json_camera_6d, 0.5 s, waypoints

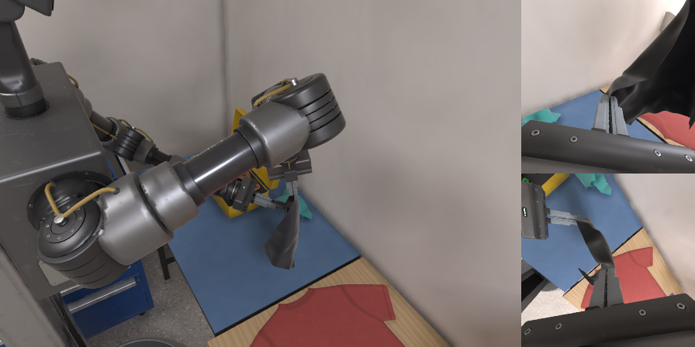R 87 45 1031, 17 70 69, 98 -19 -5, 2. L 41 99 1222, 94 34 0, -25 69 -67, 2. Base. Camera 1072, 3 -76 -65
{"right": {"position": [0.087, 0.045, 1.031], "rotation": [-0.099, -0.686, 0.720, 0.980, -0.192, -0.048], "gripper": 0.002}, "left": {"position": [0.041, 0.099, 1.222], "rotation": [0.225, -0.636, -0.738, -0.252, 0.694, -0.674], "gripper": 0.002}, "base": [0.000, 0.000, 0.000]}

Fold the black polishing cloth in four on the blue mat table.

{"right": {"position": [0.090, 0.070, 1.033], "rotation": [-0.221, -0.781, 0.585, 0.966, -0.259, 0.018], "gripper": 0.000}, "left": {"position": [0.024, 0.071, 1.222], "rotation": [0.379, -0.434, -0.817, -0.413, 0.711, -0.570], "gripper": 0.000}, "base": [0.000, 0.000, 0.000]}
